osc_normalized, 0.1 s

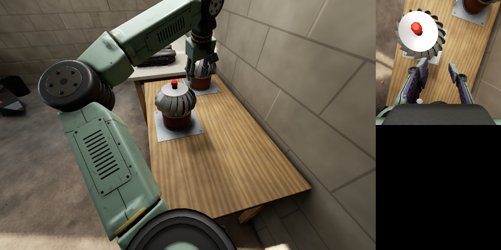R 772 -101 1079, 29 0 -96, 39 -92 12, 47. Base. Head -6 45. Camera 236 -9 1350, 70 -7 -71, -10 -99 0

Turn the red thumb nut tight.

[-0.003, -0.008, 0.006, 0.000, 0.000, 0.000, 0.21, 0.000, 0.000, 0.000, 0.000, 0.000]
